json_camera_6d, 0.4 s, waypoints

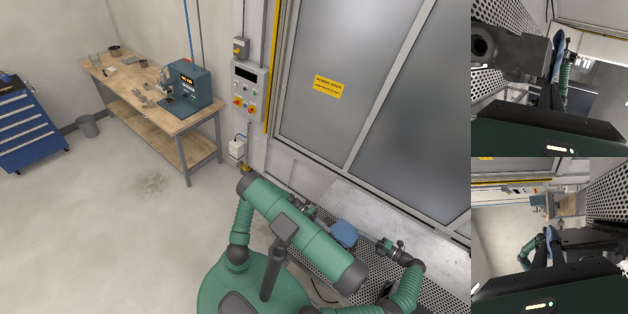R 660 405 1250, -71 -41 57, 19 67 72, 13. L 501 397 1274, 72 58 -39, 8 -63 -77, 2. Base. Camera 1442, -1 -69 -72
{"right": {"position": [0.660, 0.405, 1.250], "rotation": [0.673, -0.623, 0.397, 0.192, 0.667, 0.720], "gripper": 0.013}, "left": {"position": [0.501, 0.397, 1.274], "rotation": [0.692, -0.525, 0.496, 0.080, -0.627, -0.775], "gripper": 0.002}, "base": [0.000, 0.000, 0.000]}

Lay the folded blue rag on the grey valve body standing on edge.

{"right": {"position": [0.680, 0.416, 1.225], "rotation": [0.673, -0.626, 0.395, 0.195, 0.664, 0.721], "gripper": 0.013}, "left": {"position": [0.501, 0.397, 1.275], "rotation": [0.692, -0.526, 0.495, 0.079, -0.626, -0.775], "gripper": 0.000}, "base": [0.000, 0.000, 0.000]}
